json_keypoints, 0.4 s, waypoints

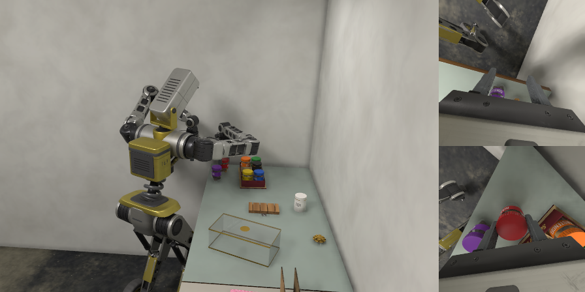R 487 -86 80, 0 0 -100, 96 -26 0, 56. L 340 40 133, 0 0 -100, 86 51 0, 65. Base. Camera -1293 -1074 938, 81 47 -35, 50 -86 2
{"right": {"points": [486.1, -86.1, 200.4, 450.2, -76.0, 80.2, 523.0, -95.9, 80.5]}, "left": {"points": [340.1, 40.1, 252.6, 376.7, 61.4, 132.5, 303.1, 18.1, 132.8]}, "base": [0.0, 0.0, 0.000]}

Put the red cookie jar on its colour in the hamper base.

{"right": {"points": [496.9, -218.5, 285.9, 465.8, -209.8, 165.8, 529.0, -227.1, 166.0]}, "left": {"points": [340.0, 39.9, 252.7, 376.6, 61.2, 132.6, 303.0, 18.0, 132.8]}}
